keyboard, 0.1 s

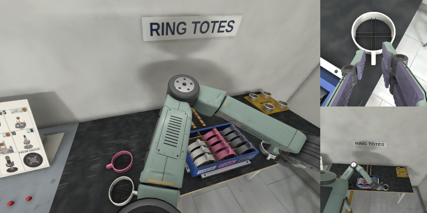R 490 482 266, 43 79 43, 70 0 -71, 26. Base. Head -13 40. Camera 548, 0 64 77, 100 0 0

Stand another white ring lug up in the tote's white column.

> a1 f1 s1
